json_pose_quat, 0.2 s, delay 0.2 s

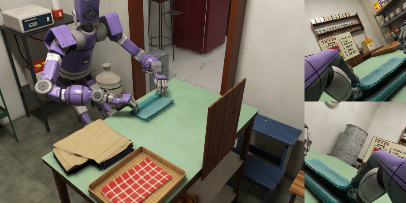R 610 -106 849, 45 47 -76, 70 33 63, 0, tips 17 37 123, 21 49 125, 4 45 124, -12 47 122. L 609 101 847, 46 -46 -76, -71 32 -63, 0, tips 15 -35 124, 21 -49 125, 3 -45 124, -13 -47 121. Base. Camera 1595 -1064 1766, -56 62 -54, 75 66 -2
{"right": {"position": [0.610, -0.106, 0.849], "rotation": [0.085, 0.468, 0.812, 0.339], "gripper": 0.000, "thumb": [0.017, 0.037, 0.123], "index": [0.021, 0.049, 0.125], "middle": [0.004, 0.045, 0.124], "ring": [-0.012, 0.047, 0.122]}, "left": {"position": [0.609, 0.101, 0.847], "rotation": [0.087, -0.474, 0.809, -0.337], "gripper": 0.000, "thumb": [0.015, -0.035, 0.124], "index": [0.021, -0.049, 0.125], "middle": [0.003, -0.045, 0.124], "ring": [-0.013, -0.047, 0.121]}, "base": [0.000, 0.000, 0.000]}

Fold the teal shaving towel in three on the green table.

{"right": {"position": [0.606, -0.106, 0.842], "rotation": [0.095, 0.464, 0.811, 0.343], "thumb": [0.020, 0.068, 0.107], "index": [0.019, 0.027, 0.114], "middle": [0.005, 0.036, 0.119]}, "left": {"position": [0.604, 0.101, 0.840], "rotation": [0.096, -0.471, 0.808, -0.340], "thumb": [0.019, -0.067, 0.108], "index": [0.018, -0.028, 0.114], "middle": [0.005, -0.037, 0.119]}}
